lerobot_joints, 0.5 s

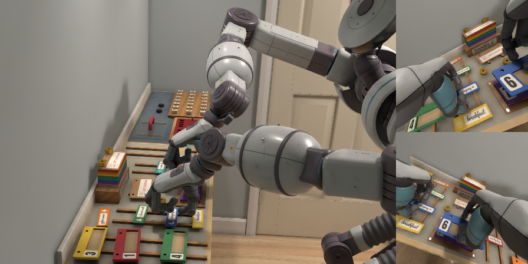R joints 144 12 -109 109 64 -71 110, 693 189 64, -1 14 -99, 100 -4 -1, 7, tips 24 38 133, 27 75 135, 9 56 79. L joints -41 105 69 119 63 -52 59, 717 344 21, 1 -13 -99, -100 -3 0, 17, tips 24 -32 133, 26 -84 136, 8 -54 93. Torso joints 277. Base. Camera 616 1489 681, 3 -94 -35, -100 -5 4
{"right_j1.pos": 144.2, "right_j2.pos": 12.2, "right_j3.pos": -108.5, "right_j4.pos": 108.7, "right_j5.pos": 63.5, "right_j6.pos": -70.9, "right_j7.pos": 109.5, "right_grip.pos": 6, "right_thumb_x.pos": 23.9, "right_thumb_y.pos": 38.0, "right_thumb_z.pos": 133.0, "right_index_x.pos": 26.7, "right_index_y.pos": 74.8, "right_index_z.pos": 135.5, "right_middle_x.pos": 8.8, "right_middle_y.pos": 55.8, "right_middle_z.pos": 79.0, "left_j1.pos": -40.7, "left_j2.pos": 105.3, "left_j3.pos": 69.1, "left_j4.pos": 118.5, "left_j5.pos": 62.6, "left_j6.pos": -51.8, "left_j7.pos": 58.6, "left_grip.pos": 14, "left_thumb_x.pos": 24.5, "left_thumb_y.pos": -32.0, "left_thumb_z.pos": 133.0, "left_index_x.pos": 25.5, "left_index_y.pos": -84.5, "left_index_z.pos": 135.7, "left_middle_x.pos": 8.5, "left_middle_y.pos": -53.9, "left_middle_z.pos": 92.8, "t1.pos": 276.7, "forward.pos": 0.0, "left.pos": 0.0, "turn_left.pos": 0.0}

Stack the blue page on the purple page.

{"right_j1.pos": 143.8, "right_j2.pos": 12.2, "right_j3.pos": -108.6, "right_j4.pos": 108.8, "right_j5.pos": 63.1, "right_j6.pos": -70.9, "right_j7.pos": 109.7, "right_grip.pos": 0, "right_thumb_x.pos": 25.0, "right_thumb_y.pos": 45.7, "right_thumb_z.pos": 129.9, "right_index_x.pos": 27.9, "right_index_y.pos": 67.8, "right_index_z.pos": 132.3, "right_middle_x.pos": 8.8, "right_middle_y.pos": 55.9, "right_middle_z.pos": 79.0, "left_j1.pos": -40.6, "left_j2.pos": 105.3, "left_j3.pos": 69.1, "left_j4.pos": 118.5, "left_j5.pos": 62.6, "left_j6.pos": -51.8, "left_j7.pos": 58.6, "left_grip.pos": 14, "left_thumb_x.pos": 24.5, "left_thumb_y.pos": -32.0, "left_thumb_z.pos": 133.0, "left_index_x.pos": 25.5, "left_index_y.pos": -84.5, "left_index_z.pos": 135.6, "left_middle_x.pos": 8.5, "left_middle_y.pos": -53.9, "left_middle_z.pos": 92.6, "t1.pos": 276.7, "forward.pos": 0.0, "left.pos": 0.0, "turn_left.pos": 0.0}
